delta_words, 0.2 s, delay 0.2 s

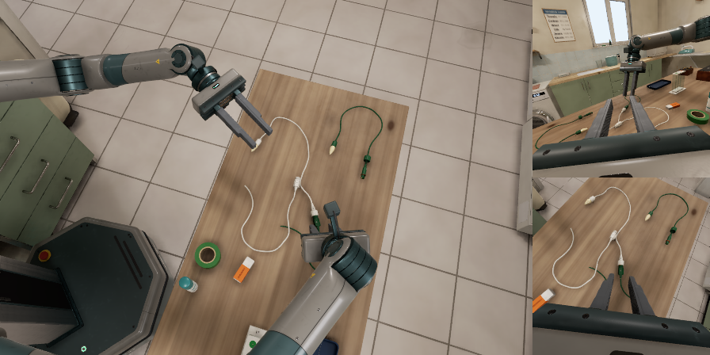R 129 857 219, -3 89 45, 100 0 7, 34. L -19 758 416, 68 15 -72, -73 1 -69, 40. Camera 1742, 0 92 38, 100 0 0

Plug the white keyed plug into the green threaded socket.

R right 2 up 41 near 21 tipaway 0 L right 0 tipaway 0
